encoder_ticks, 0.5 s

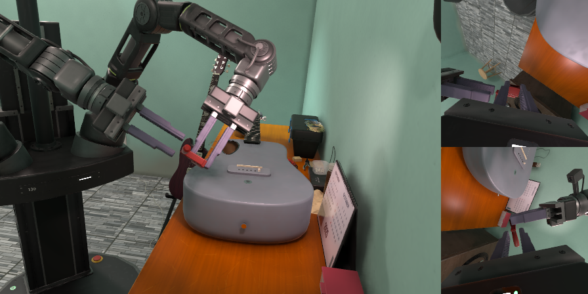R joints -15 21 18 113 -157 0 -174, 569 138 1036, 59 65 -49, -14 67 73, 26. L joints -15 29 -39 80 -138 -80 116, 582 193 998, 13 -67 -73, 59 65 -49, 26. Torso joints 477. Camera 1132 -165 1265, -75 56 -34, 58 81 4
1883,2286,2251,3335,263,2051,73,26,1878,2383,1609,2954,482,1135,3371,26,477

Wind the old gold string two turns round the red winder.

1882,2286,2250,3334,263,2051,73,26,1836,2340,1603,2999,461,1152,3395,0,477
